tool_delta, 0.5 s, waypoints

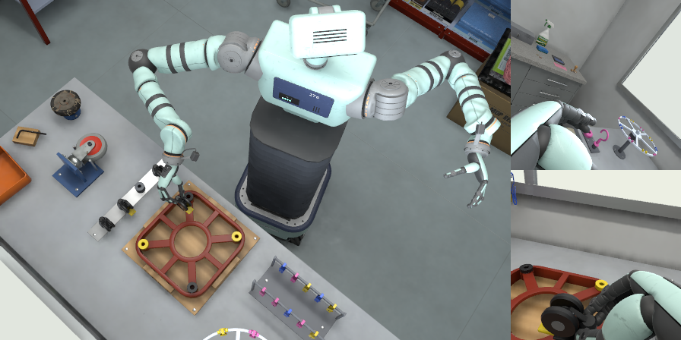R -182 1331 476, 38 81 -46, -77 0 -64, 13, tips 13 25 104, 18 50 105, 3 51 105. L 600 1127 439, -79 19 -58, -61 -12 78, 81, tips 13 10 103, 18 -89 104, 3 -89 105. Base. Camera 2313, 4 92 40, 100 -4 0

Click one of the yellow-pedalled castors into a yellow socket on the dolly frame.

R640430606501503500487t502511497i499492497m500498499 L500499500500500500500 B500500500
